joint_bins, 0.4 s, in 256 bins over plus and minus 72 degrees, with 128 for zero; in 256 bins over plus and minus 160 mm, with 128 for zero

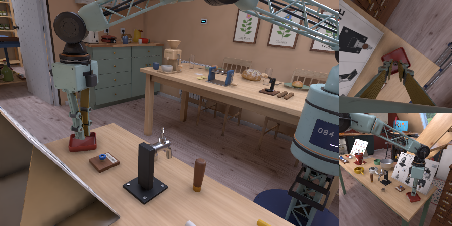R joints 36 71 44 0 65 -154, 904 -625 56, 0 0 -100, -88 -47 0, 19. Torso joints 156. Camera 1210 48 421, -69 -62 -37, -68 73 7

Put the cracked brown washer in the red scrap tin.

128 130 127 128 127 128 43 128
